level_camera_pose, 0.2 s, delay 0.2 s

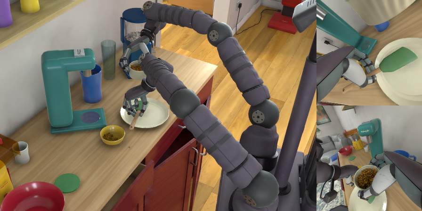R -41 1024 1578, 16 65 -74, -98 -1 -21, 81, tips 15 -5 140, 21 91 141, 4 91 141, -13 89 136, -27 88 121. L -48 1167 1448, 2 99 -12, 98 -4 -19, 11, tips 15 -24 140, 23 -50 141, 6 -50 140, -9 -37 58, -23 -35 52. Camera 1246, 2 61 79, 100 -4 0
R490756644516565426402499479081t500500500i500500500m500500500r500500500l500500500 L488792612502599488598496481011t500500500i500500500m500500500r500500500l500500500

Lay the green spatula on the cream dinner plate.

R490756645516565426402499479066t501518501i500490500m500494499r501498500 L491797616503600492598495482000t502483496i498511495m500505498
